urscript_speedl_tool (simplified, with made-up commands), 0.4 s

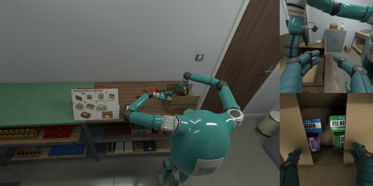R 465 982 1143, -2 100 9, -100 -1 -5, 126, tips 0 -75 145, 12 74 146, -12 74 146. L 347 926 1004, 98 21 5, 5 -1 -100, 34, tips 0 26 146, 12 -25 146, -12 -25 146. Base. Camera 1135, 3 66 75, 100 -4 0

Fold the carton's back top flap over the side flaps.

right: speedl(in_tool([0.004, -0.001, 0.026, 0.00, 0.00, 0.00]), a=5)
right: rq_move(0)
right: set_thumb([0.000, 0.000, 0.000])
right: set_index([0.000, 0.000, 0.000])
right: set_middle([0.000, 0.000, 0.000])
left: speedl(in_tool([0.000, -0.001, 0.012, 0.01, 0.00, 0.00]), a=5)
left: rq_move(185)
left: set_thumb([0.000, 0.000, 0.000])
left: set_index([0.000, 0.000, 0.000])
left: set_middle([0.000, 0.000, 0.000])
set_base([0.000, 0.000, 0.000])
